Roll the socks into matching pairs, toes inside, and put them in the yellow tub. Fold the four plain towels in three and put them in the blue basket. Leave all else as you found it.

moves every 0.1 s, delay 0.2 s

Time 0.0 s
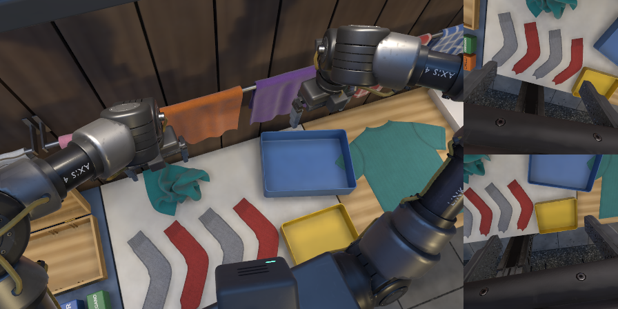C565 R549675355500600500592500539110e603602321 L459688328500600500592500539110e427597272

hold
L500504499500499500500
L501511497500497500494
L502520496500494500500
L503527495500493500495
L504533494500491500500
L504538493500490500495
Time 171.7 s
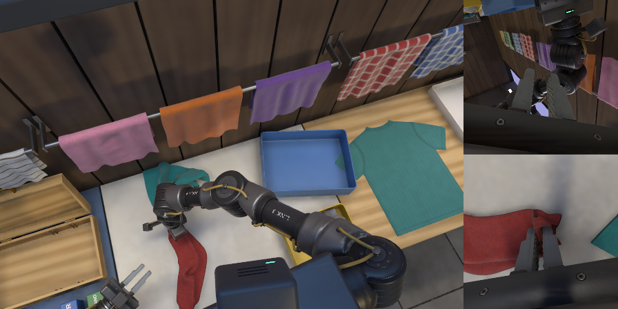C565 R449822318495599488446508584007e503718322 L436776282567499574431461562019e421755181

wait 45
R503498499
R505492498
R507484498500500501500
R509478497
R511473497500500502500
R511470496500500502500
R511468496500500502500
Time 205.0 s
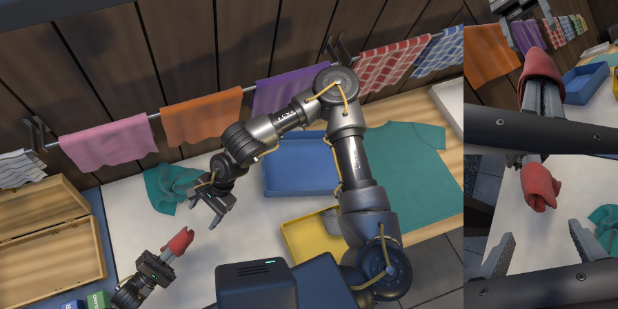C565 R479740312464586464430500571072e558665363 L465754298569477569564564458004e421758187

L500500500504498515500e496498498
L500500500504497517500
L501500499505498517500
L500500499505499516500
L500499500505499516500
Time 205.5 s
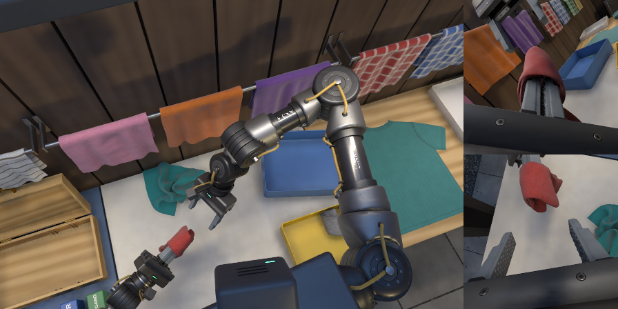C565 R479740312464586464430500571072e558665363 L465754298570488570549579464004e419757187

L500499500504499514500
L500500500503500511500
hold
L500499500501500503500
hold
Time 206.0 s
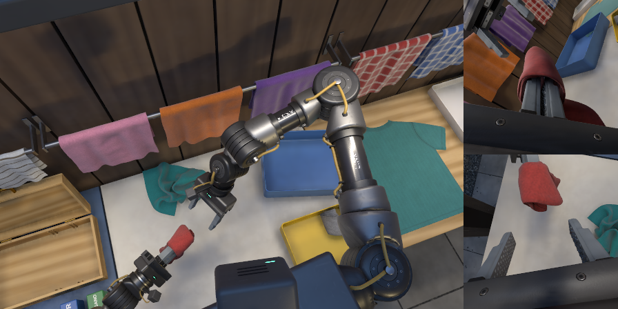C565 R479740312464586464430500571072e558665363 L465754298571500570530591471004e415756186

L500500500
hold
Le495498500
Le481492500
Le469487501
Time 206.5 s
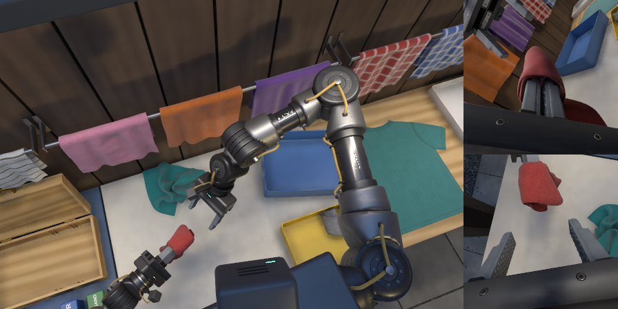C565 R479740312464586464430500571072e558665363 L465754298571500571529591471004e414756187

Le464484503
Le465483505
Le466482507
Le468482509
Le470483511
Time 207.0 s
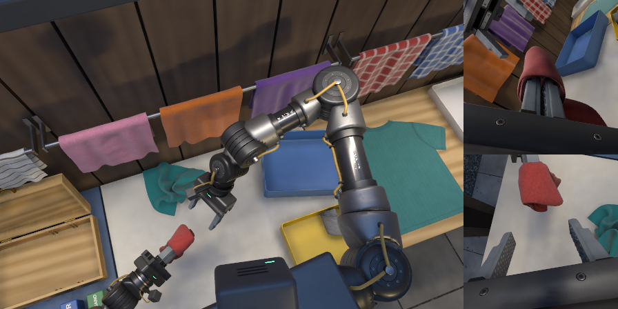C565 R479740312464586465430500571072e558665363 L465754298571500570529591471004e401750188

Le473484513
L500500500506500506500e481488510
L500500500514500514500
L500500500522500521500
L501500499526500526500
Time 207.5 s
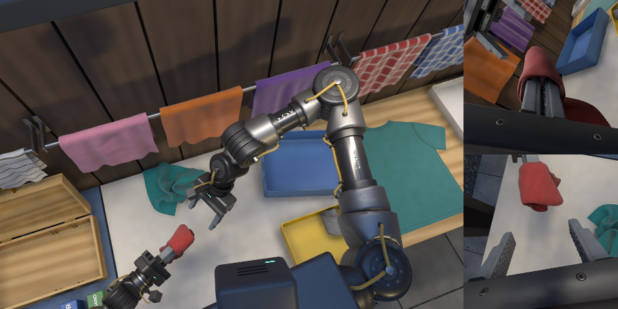C565 R479740312464586464430500571072e558665363 L465754298571500571524594476004e388742193

L501500499530500530500
L500499500532500532500
L500499501534500534500
L500500500536500536500
L500500500537500537500
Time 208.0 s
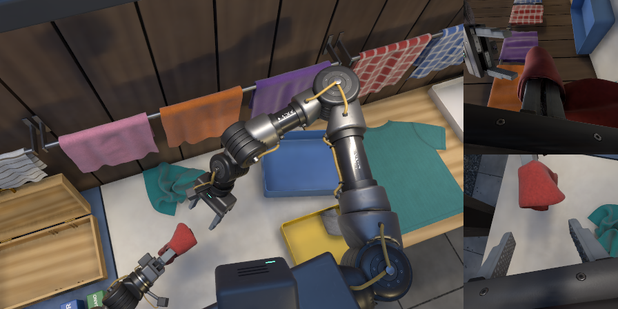C565 R479740312464586464430500571072e558665363 L465754298571500571471591529004e386741194

L500500500537500537500
L500500500536500537500
L500500500535500535500
L500500500533500533500
L500500500530500530500
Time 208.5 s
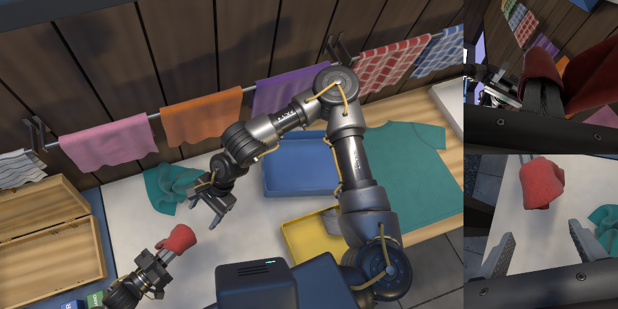C565 R479740312464586464430500571072e558665363 L465754298571500571433533567004e386741194

L500500499525500525500
L501499500519501519500e495497504
L501499500514501514500e482488515
L500500500509500509500e480486517
hold
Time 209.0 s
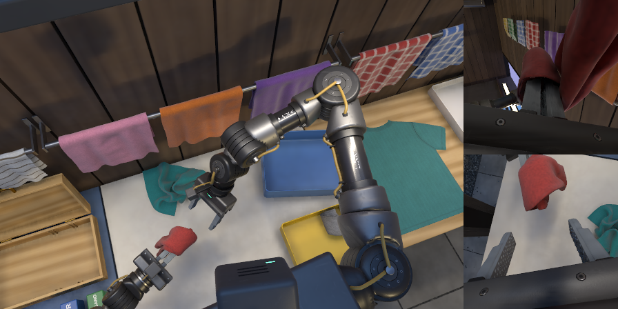C565 R479740312464586465430500571072e558665363 L465753298571500570432472568004e385740195

hold
hold
hold
hold
hold
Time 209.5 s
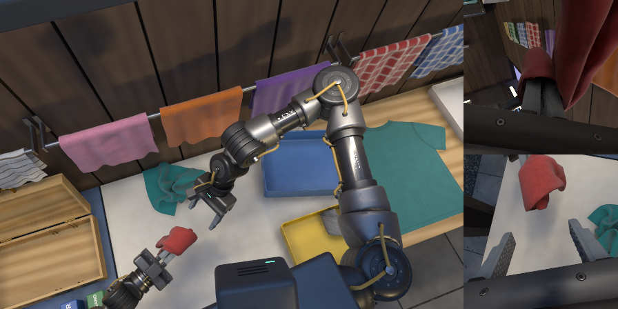C565 R479740312464586465430500571072e558665363 L465754298571500571434465566004e380736199

hold
hold
hold
hold
hold
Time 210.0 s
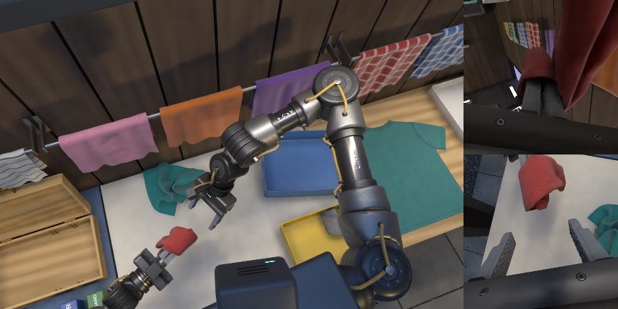C565 R479740312464586464430500571072e558665363 L465754298571500571434465566004e380736199

hold
hold
hold
hold
hold
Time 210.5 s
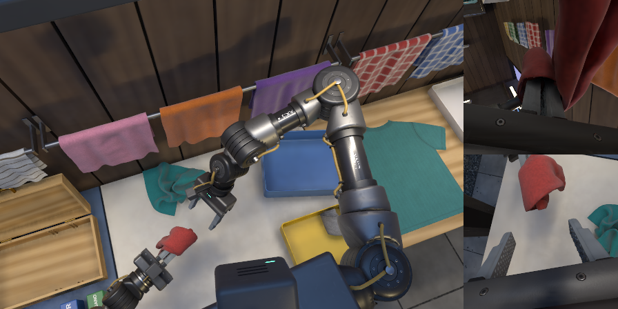C565 R479740312464586464430500571072e558665363 L465754298571500571434465566004e380736199

hold
R496501497503500497505
R491504493506500494512
R485506488508499492500
R482508485510500490508
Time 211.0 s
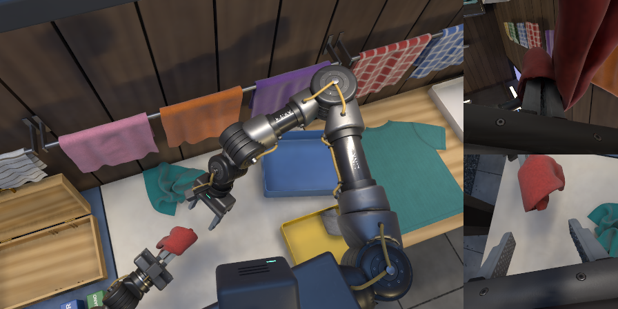C565 R478740311466588467430500571073e556665363 L465754298571500571434465566004e380736199

R482509486510500490500
R485511487509500491500
R489514490507500493500e459494482
R493519492506500495500
R495524494504500496500
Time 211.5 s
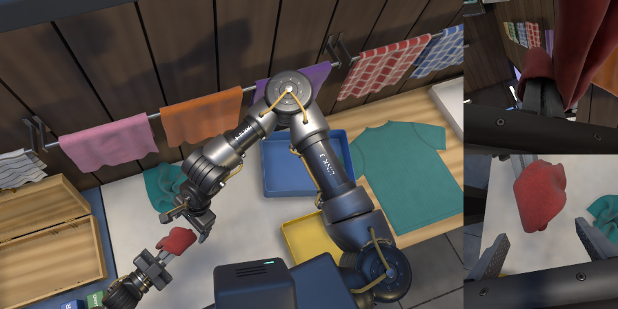C565 R470746304482597481430501571088e527658354 L465754298571500571434465566004e380736199

R495527494503500497500
R496524495502500498500
R497519496502500498500
R499511498
hold
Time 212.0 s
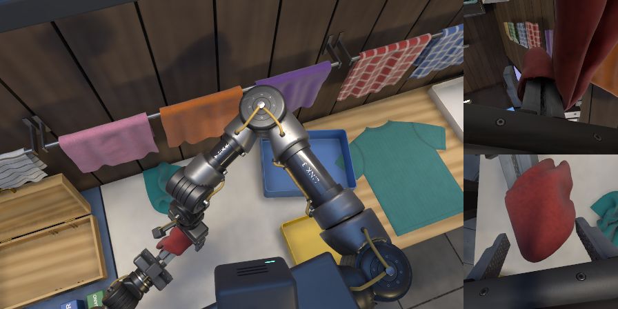C565 R468757302487598486430501571088e518664350 L465754298571500571434465566004e380736199

hold
hold
hold
R500499500500500500496
hold
R500500500500500500496
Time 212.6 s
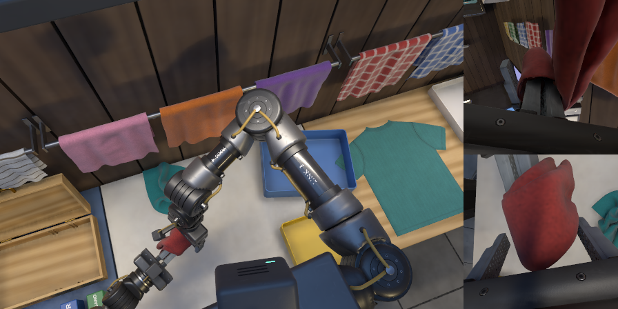C565 R467759301488598487430501571088e516666349 L465754298571500571434465566004e380736199

R500500500500500500497
R501500500500500500496
R501500500500500500496
R500500500500500500496
R500500499500500500496
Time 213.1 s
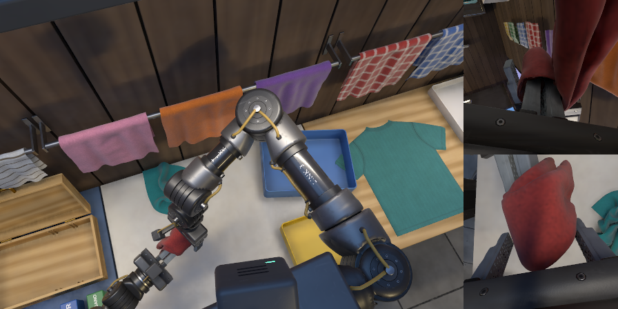C565 R467759301488598487430501571079e516666349 L465754298571500571434465566004e380736199

R500500499500500500496
R500500500500500500496
R500500500500500500496
R501500500500500500496
R501500500500500500496
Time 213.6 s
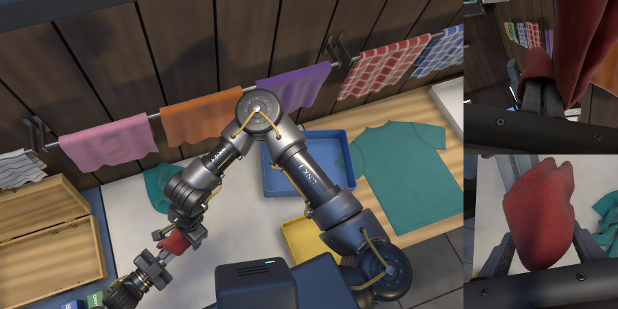C565 R467759301488598487430501571067e516666349 L465754298571500571434465566004e380736199

R501500500500500500496
R500500500500500500496
R500500500500500500496
R500500500500500500496
R500500500500500500496
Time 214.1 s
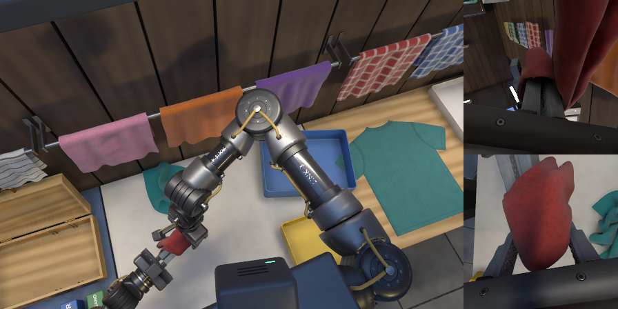C565 R468759301488598487430501571059e516666349 L465754298571500571434465566004e380736199

R500500500500500500496
R500499499500500500496
hold
R501500500
hold
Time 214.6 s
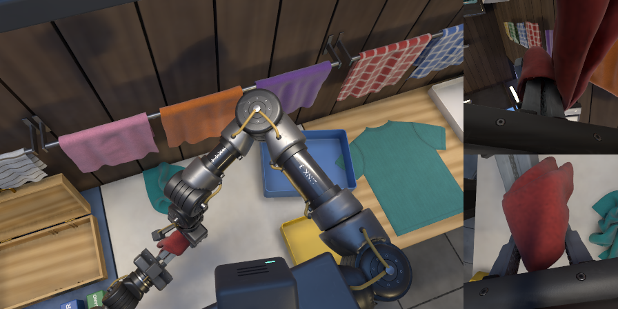C565 R467759301488598487430501571049e516666349 L465754298571500571434465566004e380736199

R501500500500500500496
hold
R500500500501500500496
hold
R500500500500500500496
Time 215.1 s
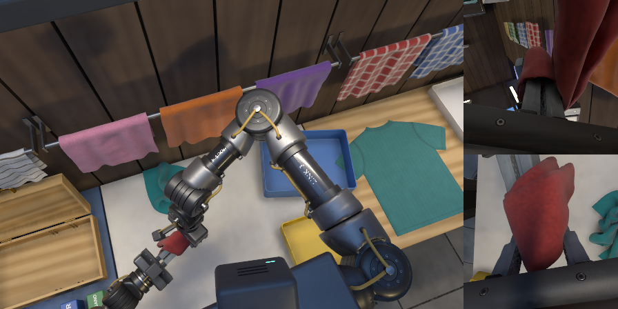C565 R468759301488598487430501571041e516666349 L465754298571500571434465566004e380736199

hold
R500500500500500500496
hold
R500500500500500500497
hold
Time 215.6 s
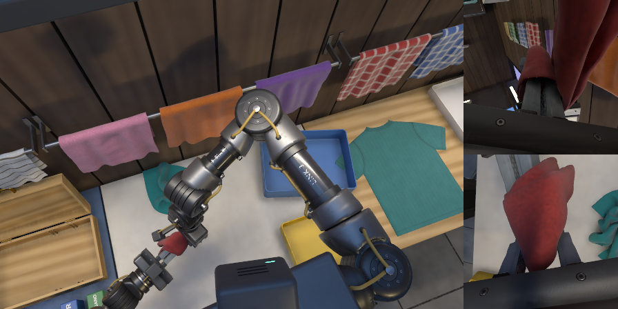C565 R468759301488598487430500571033e516666349 L465754298571500571434465566004e380736199

R501499500500500500496
hold
R501500499500500500496
R500500499
R500500499500500500496
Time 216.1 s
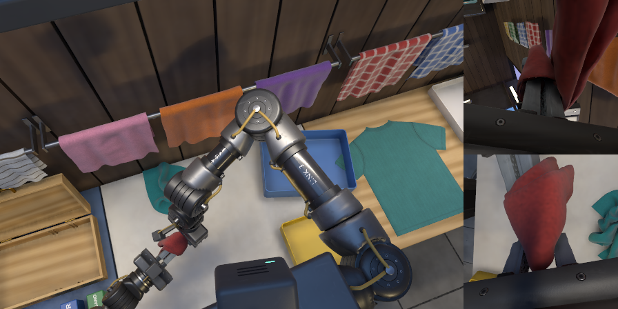C565 R468758301488598487430500571023e516666349 L465754298571500571434465566004e380736199

R500500500
R500500500500500500496
hold
hold
hold
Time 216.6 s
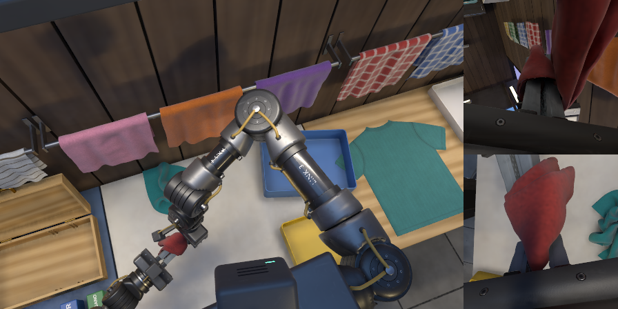C565 R468759301488598487430500571017e516666349 L465754298571500571434465566004e380736199

R500500500500500501496
hold
R501500499500500500496
hold
R500500499500500500497
hold
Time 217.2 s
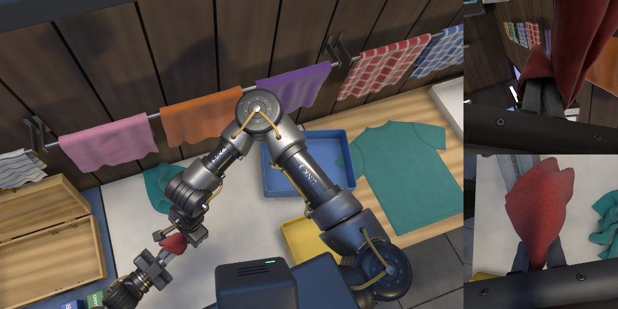C565 R468759301487598488430500571013e516666349 L465754298571500571434465566004e380736199

R500500500499500500497
hold
R500499500500499500497
hold
R500500499500500500497
hold
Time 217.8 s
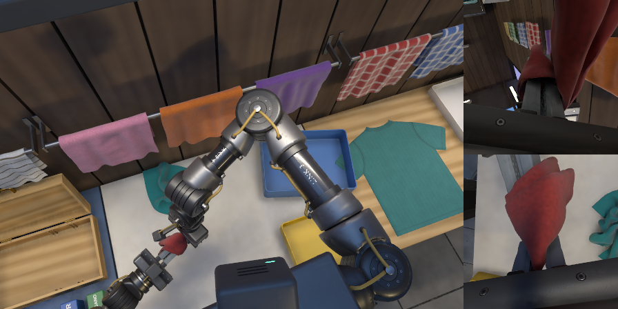C565 R468759301488598487429500571011e516666349 L465754298571500571434465566004e380736199

hold
hold
L500500501500500501515
L500500500500500501504
L500500500500500500509
hold
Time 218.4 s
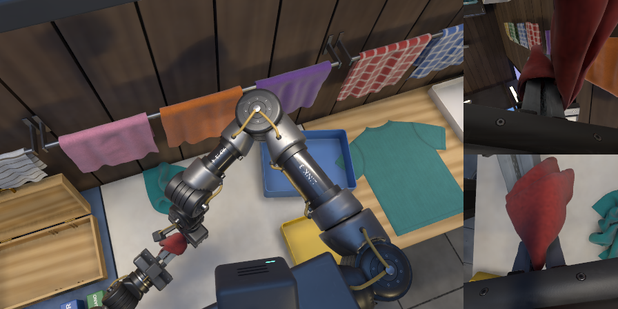C565 R468759301487598487430500571011e516666349 L465754298571500571434465566004e379736199

hold
R501499500500500500497
R500499500500500500505 L501500500500500500505
R500500500
L500500500
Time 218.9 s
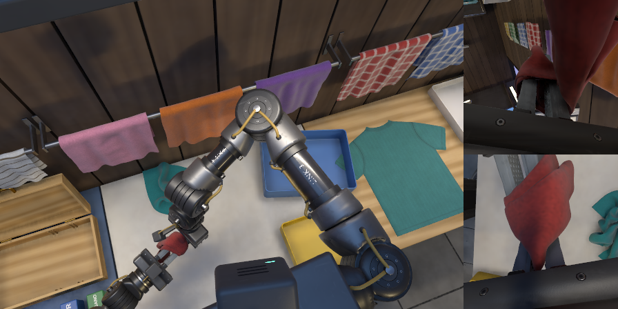C565 R468759301487598487430500571010e516666349 L465754298571500571434465566014e380736199

hold
hold
L499500499
L497500497
L495500495
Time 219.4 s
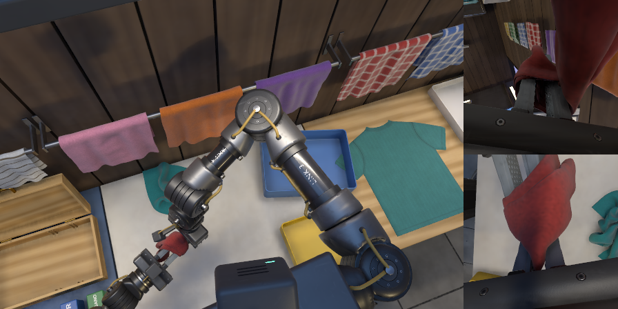C565 R468759301488598487430500571010e516666349 L465754298571500571434465566015e380736199

L494500494
L492499493
L491499491
L490500490
L490500489501500500497
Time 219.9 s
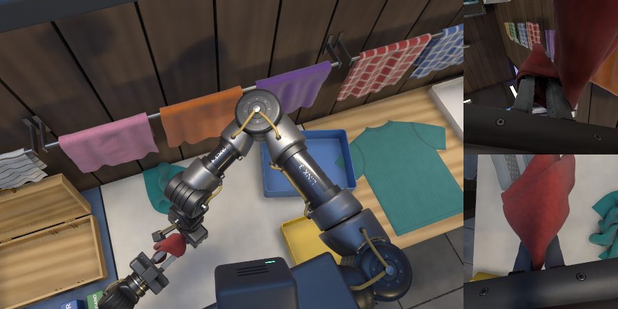C565 R468759301487598487430500571010e516666349 L462753295571500571434465567016e377733196

L489500489
L489500490
L490500490
L490500490499500500500
L489499488498500499500
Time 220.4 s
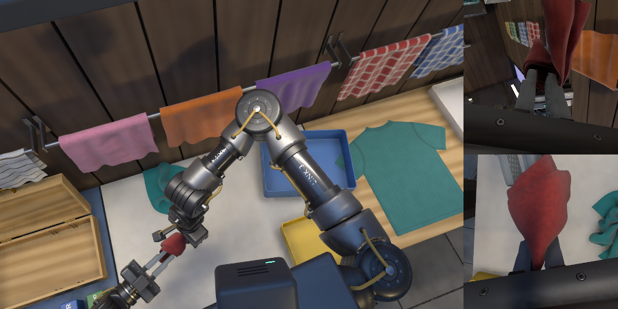C565 R468759301488598487430500571010e516666349 L457754290571500571434464566013e375728192

L489500488497500497500
L488500487496500496505
L488500488496500496500
L490500490496500496500
L494500494498500497497
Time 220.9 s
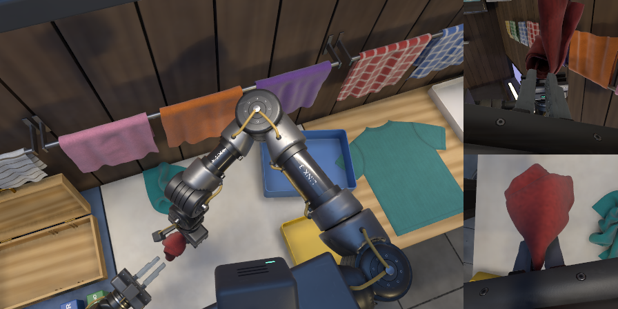C565 R468759301488598487430500571010e516666349 L451754284571501571433470568014e372721188

hold
hold
L500500500
hold
hold
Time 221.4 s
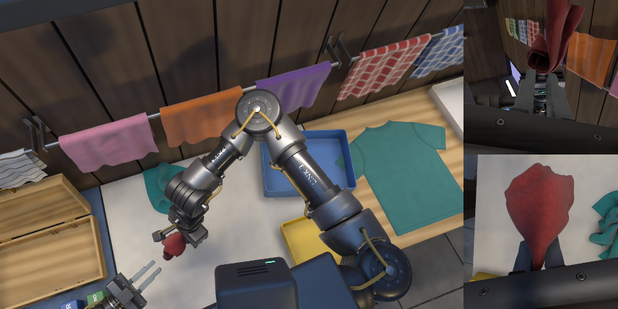C565 R468759301488598487430500571010e516666349 L449754282571500570432474569015e370718186

hold
hold
hold
hold
hold
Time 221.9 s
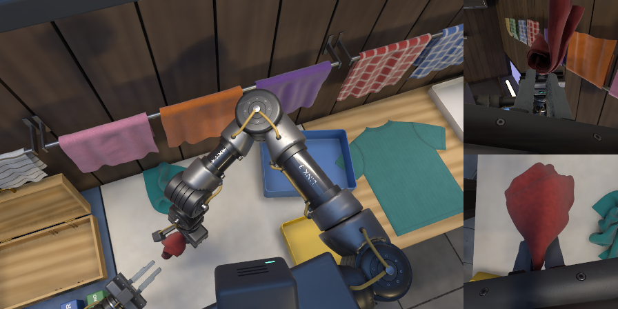C565 R468759301488598487430500571010e516666349 L449754282571500570432474569015e370718186

hold
hold
hold
hold
hold
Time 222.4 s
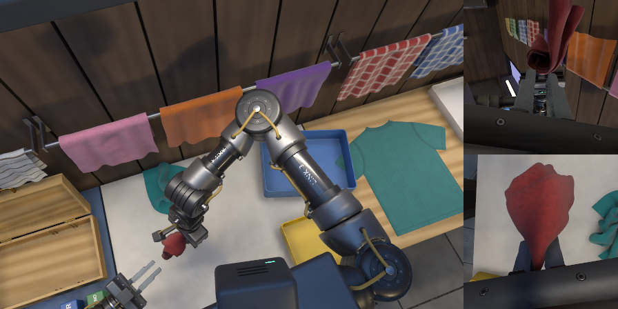C565 R468759301488598487430500571010e516666349 L449754282571500570432474569015e370718186

hold
hold
hold
hold
hold
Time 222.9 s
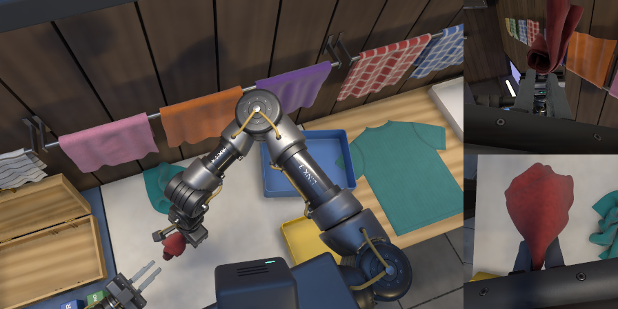C565 R468759301488598487430500571010e516666349 L449754282571500570432474569015e370718186

hold
L500500500492500492509
L500500500484500484519
L501500500477500478500
L501500500474500475517
L500499500471500471500
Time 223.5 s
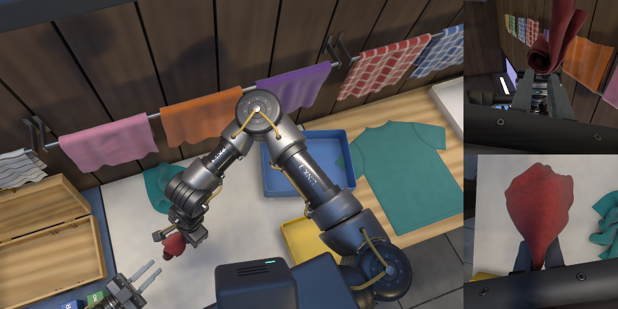C565 R468759301488598487430500571010e516666349 L448754282571500570430488570027e370718186

L500500500469499468510
L500500500466499466500
L500500500464500465510
L500499500463500463500
L500500500462500462509
